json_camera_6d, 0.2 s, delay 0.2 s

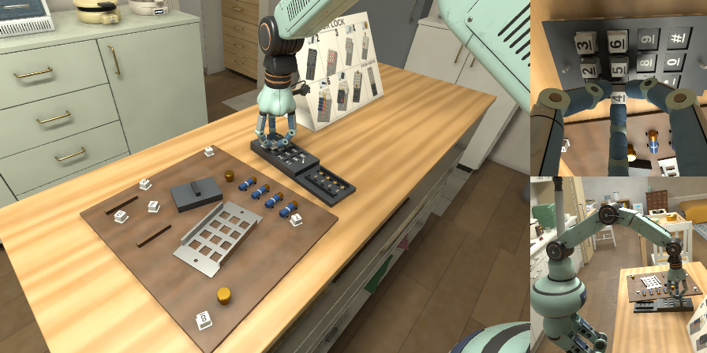R 22 -93 766, -4 77 64, 14 64 -76, 16, tips 0 -16 146, 14 8 146, -14 7 146. Base. Camera 467, 4 -77 -63
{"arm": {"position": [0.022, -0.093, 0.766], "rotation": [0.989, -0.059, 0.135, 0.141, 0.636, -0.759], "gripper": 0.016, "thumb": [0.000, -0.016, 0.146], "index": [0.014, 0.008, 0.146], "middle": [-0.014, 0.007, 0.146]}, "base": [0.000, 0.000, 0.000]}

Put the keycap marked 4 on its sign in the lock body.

{"arm": {"position": [0.022, -0.083, 0.774], "rotation": [0.990, -0.057, 0.131, 0.137, 0.635, -0.760], "gripper": 0.001, "thumb": [0.000, -0.011, 0.144], "index": [0.008, 0.004, 0.143], "middle": [-0.008, 0.004, 0.143]}, "base": [0.000, 0.000, 0.000]}
